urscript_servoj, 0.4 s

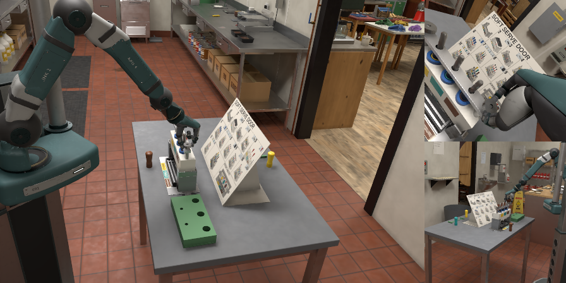R joints -68 25 119 0 0, 241 501 1055, 0 0 -100, 37 93 0, 14, tips 15 25 124, 16 64 125, 6 44 63. Torso joints 748. Base. Camera 1001 -363 1714, -53 70 -49, 77 63 7
servoj([-1.1950, 0.4327, 2.0683, -0.0081, -0.0009])
rq_move(217)
set_thumb([0.015, 0.025, 0.124])
set_index([0.016, 0.064, 0.125])
set_middle([0.006, 0.044, 0.063])
set_torso([0.748])
set_base([0.000, 0.000, 0.0000])

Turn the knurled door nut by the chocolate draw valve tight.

servoj([-1.1957, 0.4318, 2.0684, -0.0075, -0.0006])
rq_move(198)
set_thumb([0.008, 0.020, 0.124])
set_index([0.023, 0.068, 0.125])
set_middle([0.006, 0.044, 0.066])
set_base([0.000, 0.000, -0.0003])
